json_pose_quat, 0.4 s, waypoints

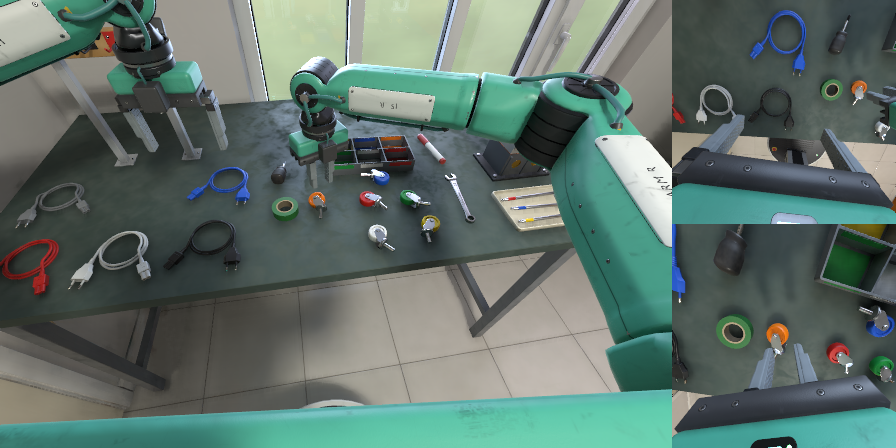R 626 9 82, -1 0 -100, 48 -88 0, 28. L 566 234 226, 0 0 -100, 0 -100 0, 110. Camera 133 -2 513, 64 -3 -77, -4 -100 0
{"right": {"position": [0.626, 0.009, 0.082], "rotation": [0.001, 0.969, 0.246, -0.003], "gripper": 0.028}, "left": {"position": [0.566, 0.234, 0.226], "rotation": [0.000, 1.000, 0.000, -0.001], "gripper": 0.110}}

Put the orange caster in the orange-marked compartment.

{"right": {"position": [0.619, 0.023, 0.041], "rotation": [-0.001, 0.967, 0.256, -0.003]}, "left": {"rotation": [0.000, 1.000, 0.000, 0.000]}}
